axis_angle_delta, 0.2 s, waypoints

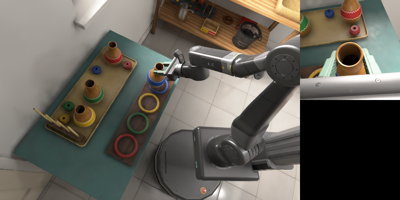R 386 -380 198, 67 -38 -64, -49 -87 0, 46. Base. Camera 524 130 991, -11 -39 -91, -99 -1 13

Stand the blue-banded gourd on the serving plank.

position: -2.7 0.0 -1.0; rotation: 0.13 -0.01 -0.99 0.5; gripper: 3.6
base: 0.0 0.0 0.0
